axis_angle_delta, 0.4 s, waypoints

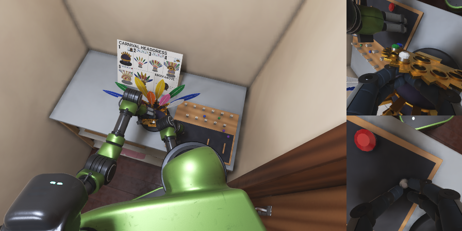R 404 -324 835, 1 8 -100, 16 98 8, 6, tips 0 -11 146, 12 14 146, -12 11 147. L 521 -234 966, -20 -54 -82, 25 78 -57, 0, tips 0 9 143, 12 -4 147, -12 -5 147. Base. Camera 33 -152 2022, 39 -17 -91, -39 -92 0

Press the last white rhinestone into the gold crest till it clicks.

right position: 0.0 0.0 0.0; rotation: -0.08 -0.92 -0.38 0.1; gripper: 0.0; thumb: 0.0 0.5 -0.2; index: 0.0 -0.3 -0.1; middle: 0.0 -0.4 -0.1
left position: 0.0 0.0 0.0; thumb: 0.0 -2.9 -1.8; index: 0.0 2.3 -1.4; middle: 0.0 2.3 -1.5
base: 0.0 0.0 0.0
